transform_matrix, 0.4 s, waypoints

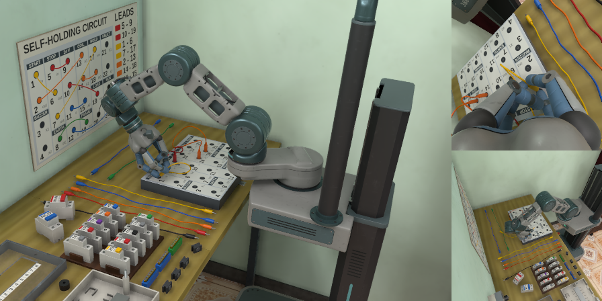R 482 49 43, -61 -11 -79, 77 14 -62, 0, tips 0 28 121, 10 0 156, 0 43 158, -10 0 157. Base. Camera -162 1314 870, 29 -83 -47, -93 -36 6
matrix: -0.179 0.774 -0.607 0.482 0.984 0.141 -0.110 0.049 0.001 -0.617 -0.787 0.043; gripper: 0.000; thumb: 0.000 0.028 0.121; index: 0.010 0.000 0.156; middle: 0.000 0.043 0.158; ring: -0.010 0.000 0.157
base: 0.000 0.000 0.000

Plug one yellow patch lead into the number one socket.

matrix: -0.178 0.762 -0.623 0.490 0.984 0.138 -0.112 0.051 0.001 -0.633 -0.774 0.043; index: -0.006 0.000 0.147; middle: 0.000 0.039 0.157; ring: 0.005 0.000 0.148
